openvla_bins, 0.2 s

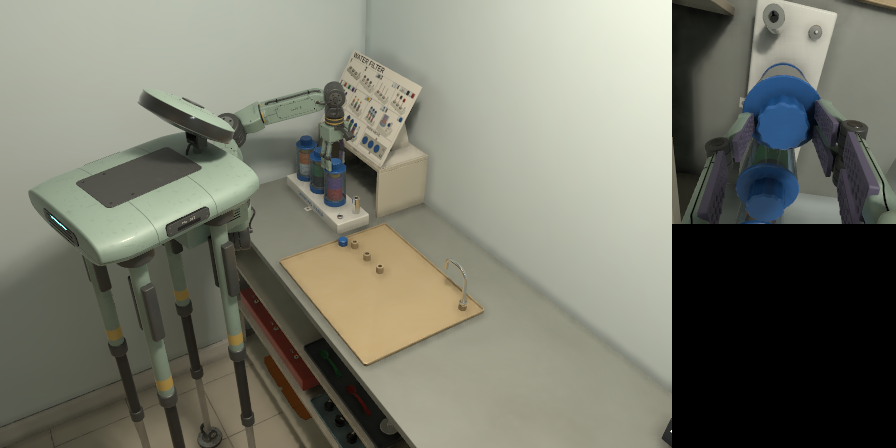R -6 -216 2118, -1 82 57, -75 37 -54, 57. Base. Camera 1243, 0 -82 -57

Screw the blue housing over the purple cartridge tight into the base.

128 128 128 128 71 88 121 128 128 128
